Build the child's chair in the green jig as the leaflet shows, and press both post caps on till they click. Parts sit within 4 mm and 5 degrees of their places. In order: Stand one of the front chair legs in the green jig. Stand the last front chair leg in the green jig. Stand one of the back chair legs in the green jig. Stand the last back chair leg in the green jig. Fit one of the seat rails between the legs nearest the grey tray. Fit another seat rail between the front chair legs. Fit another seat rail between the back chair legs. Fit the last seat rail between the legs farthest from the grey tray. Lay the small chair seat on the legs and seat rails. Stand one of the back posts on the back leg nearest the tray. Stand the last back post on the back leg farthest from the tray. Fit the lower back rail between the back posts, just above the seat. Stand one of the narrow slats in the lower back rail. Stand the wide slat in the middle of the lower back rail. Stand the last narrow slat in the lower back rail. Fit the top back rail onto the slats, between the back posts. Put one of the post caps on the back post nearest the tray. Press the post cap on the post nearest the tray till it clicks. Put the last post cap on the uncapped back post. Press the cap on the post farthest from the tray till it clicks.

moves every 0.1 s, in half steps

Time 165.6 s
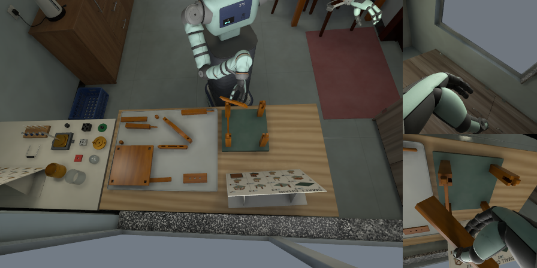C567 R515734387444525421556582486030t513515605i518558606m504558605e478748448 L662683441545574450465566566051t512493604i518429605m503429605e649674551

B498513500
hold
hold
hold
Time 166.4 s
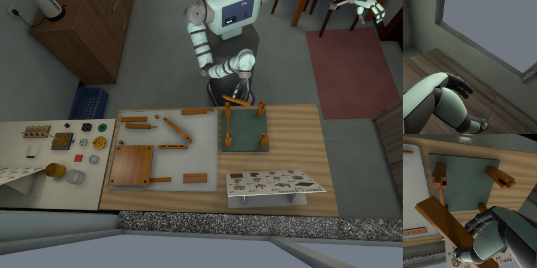C567 R518735388444525421556582486030t513515605i518558606m504558605e481748449 L665683442545574450465566566051t512493604i518429605m503429605e652674553

hold
hold
hold
R502502505500494504500
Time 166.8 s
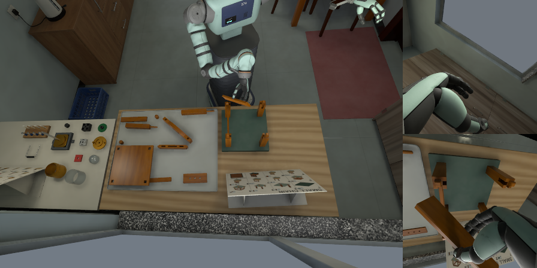C567 R517735388444526421556582486030t513515605i518558606m504558605e481748449 L664683442545574450465566566051t512493604i518429605m503429605e652674552

R508506511498488512500
R511512517499482520500
R514516521498474526500
R518520525498468530500
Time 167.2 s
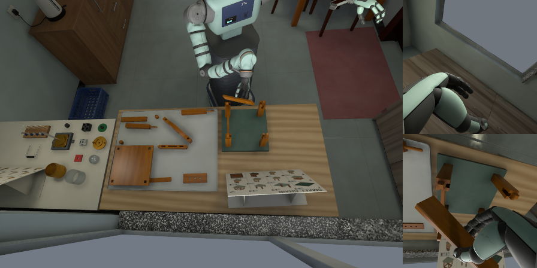C567 R521737391453517413545589492030t513515605i518558606m504558605e478749450 L664683442545574450465566566051t512493604i518429605m503429605e652674552

R522524527498464535500
R524526528497462537500
R522524527497464537500
R521524524498466535500
